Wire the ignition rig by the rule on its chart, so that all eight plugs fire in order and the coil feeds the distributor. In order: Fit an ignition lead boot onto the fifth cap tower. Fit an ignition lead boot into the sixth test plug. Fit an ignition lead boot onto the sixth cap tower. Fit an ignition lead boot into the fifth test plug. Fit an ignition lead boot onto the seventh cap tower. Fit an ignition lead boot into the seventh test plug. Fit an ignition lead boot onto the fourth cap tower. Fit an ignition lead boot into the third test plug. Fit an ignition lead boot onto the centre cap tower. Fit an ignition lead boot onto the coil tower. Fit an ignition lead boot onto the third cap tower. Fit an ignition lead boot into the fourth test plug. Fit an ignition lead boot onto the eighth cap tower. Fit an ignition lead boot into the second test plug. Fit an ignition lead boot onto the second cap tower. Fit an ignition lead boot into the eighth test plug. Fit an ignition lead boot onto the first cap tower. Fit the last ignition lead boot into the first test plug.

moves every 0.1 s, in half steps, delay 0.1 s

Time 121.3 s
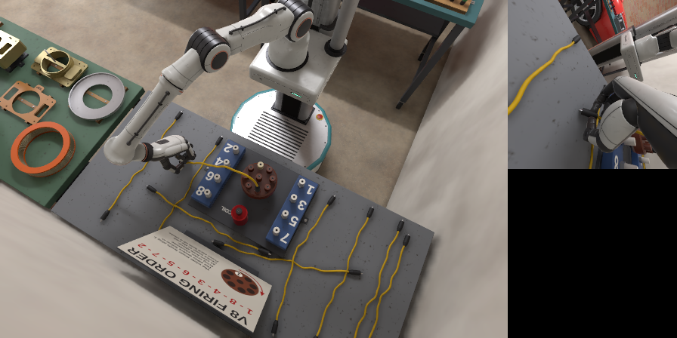C569 R436778368537589474557500582000t525551653i527582656m509562598r486557588l470556579e469676417

Rm500500496r500501496l500501497
Rm500500496r499501496l500501497
R501496501
R503484500m500501496r499501496l500501497
R507470498
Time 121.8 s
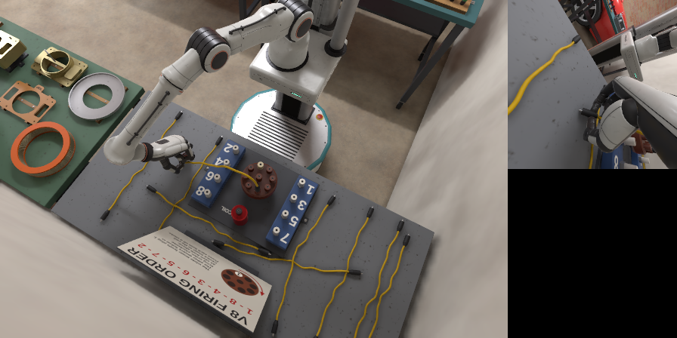C569 R437777368537589474557500582000t525551653i527582656m509562593r486558583l470558575e469676417

R514452494499502499500
R521436489497504494500m500501498r500502499l500501499
R530416482490510488500
R544404475483516480500
R561402469479518475500r500502499
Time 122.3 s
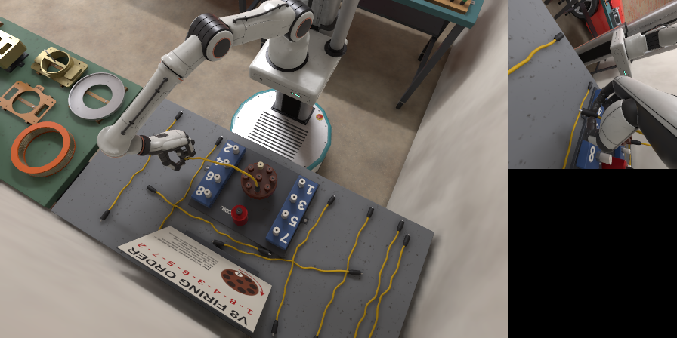C569 R442760364540586467562501578000t525551653i527582656m509564589r486560580l469559572e472666419

R575416465478518474500
R586440462479520475500
R587470461483516477500
R570504461488508484500
R549526461
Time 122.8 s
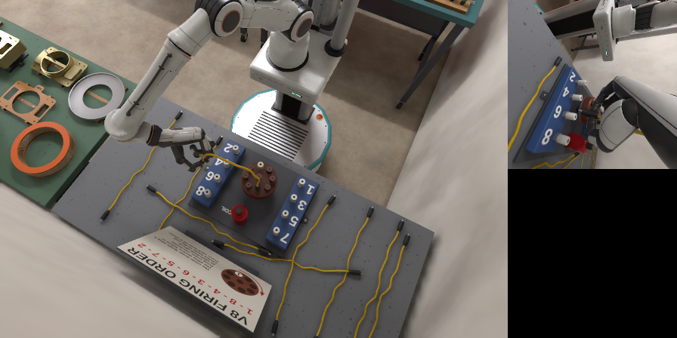C569 R463743352547570446575501566000t525551653i527582656m509564589r486561579l469559572e479649424

R533528470498500496500
R520518481
R511506491
hold
hold
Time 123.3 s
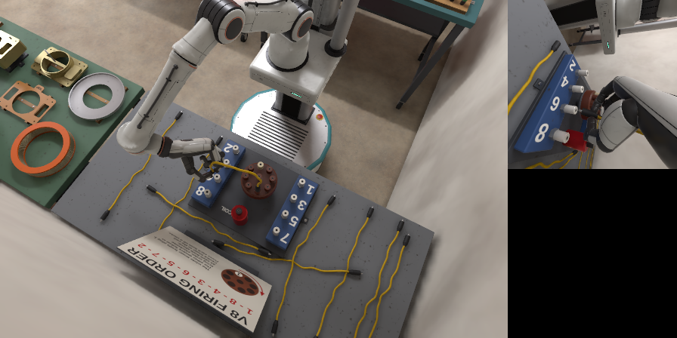C569 R469748346548568445575500566000t525551653i527582656m509564589r486561579l469559572e480651420

R500500503
hold
hold
hold
hold
R500498503
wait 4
R507504498
R513508495
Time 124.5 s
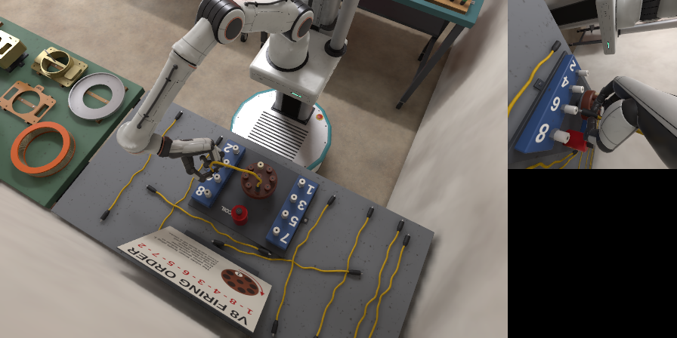C569 R469749346548568445575500566000t525551653i527582656m509564589r486561579l469559572e480652420

R517514494
R517516494
R515512495
R514506497
R513504498
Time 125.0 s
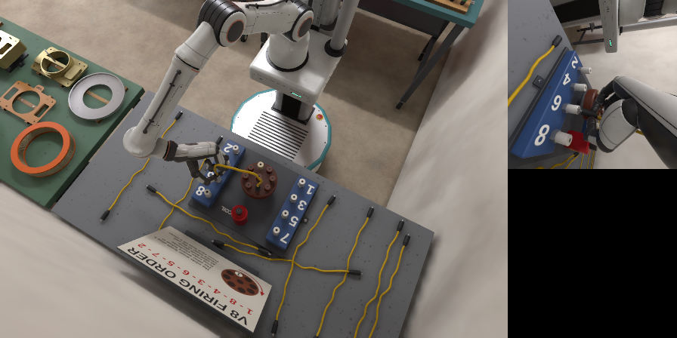C569 R473752344549568445575499566000t525551653i527582656m509564589r486561579l469559572e481652419

R511504499499500499500
R500502506488500489500
R491500510478500480500
R486500512475502474500
R488502513475500474500
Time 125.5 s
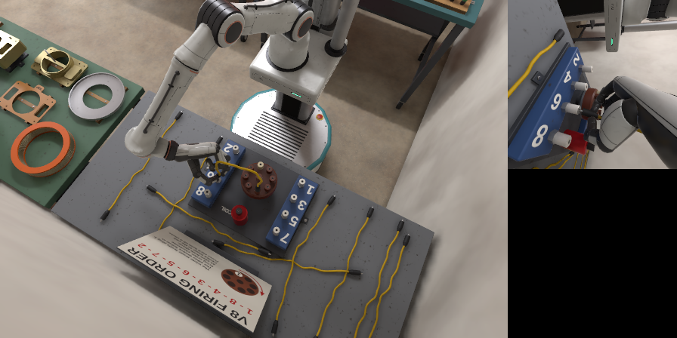C569 R474753345553560440575499566000t524551653i527582656m509564589r486561579l469559572e479654419

R489502512473500473500
R489504512475500474500
R493504507485500484500
R499502504494500495500
hold
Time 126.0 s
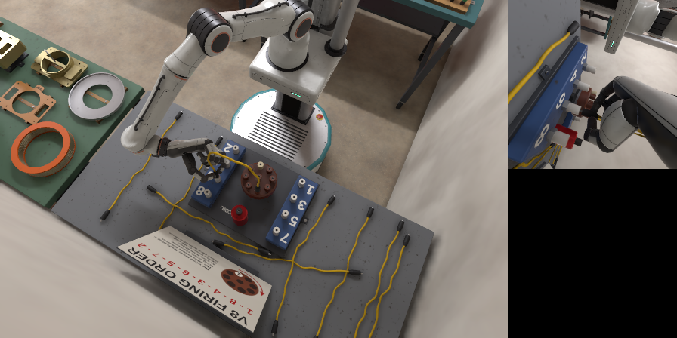C569 R471751347563534430575496566000t524551653i527582656m509564589r486561579l469559572e471664421

hold
R500508500500500497500
R500514500503500494500
R500516500505500494500
R500520500504500496500
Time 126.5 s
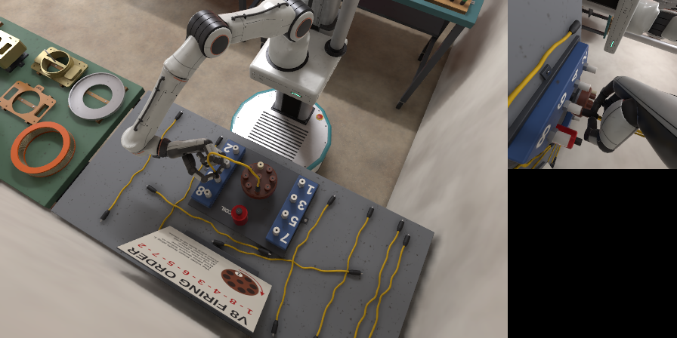C569 R471752346563533430575495566000t523552653i527582656m509564589r486561579l469559572e470666420

R500520500501500496500
R500516503
hold
R500514503
hold
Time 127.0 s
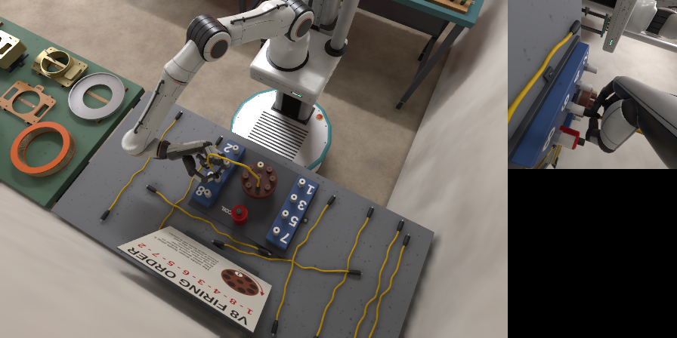C569 R471754346564534431575491565000t520553652i526583656m509564589r486561579l469559572e470669420

hold
R500506503
R502500504
R502498504i502484492
R500496503
R500496503
hold
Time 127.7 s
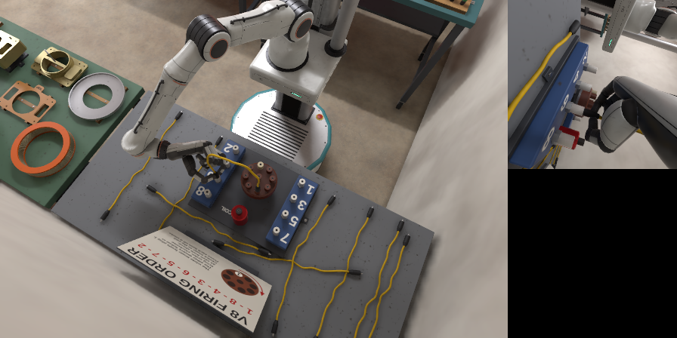C569 R471753346564533431575491565000t522552652i526582656m509564589r486561579l469559572e470668420

hold
Rt502507497i502492496
Rt499500500i500499500
Rt500499500i500501500
Rt500499500i499502500
Rt501499499i500502499
Rt501498499i500502499
Rt501494501i499505499m500499506r500497504l501498504
